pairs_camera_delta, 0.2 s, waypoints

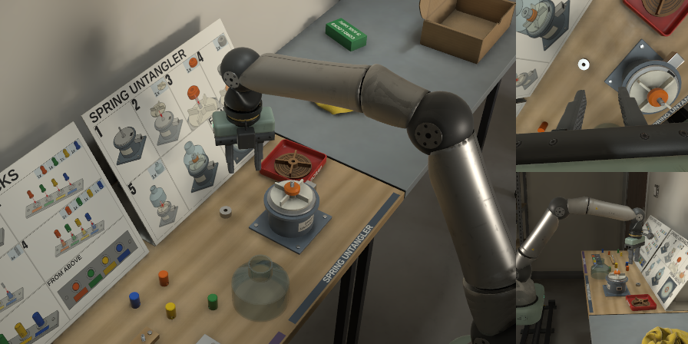R -27 -15 1461, 0 74 68, 99 -10 11, 42. Camera 1125, 0 -74 -68

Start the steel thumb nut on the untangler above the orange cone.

position x=-30 y=+15 z=+28 rotation rx=+0.1 ry=+2.1 rz=+1.8
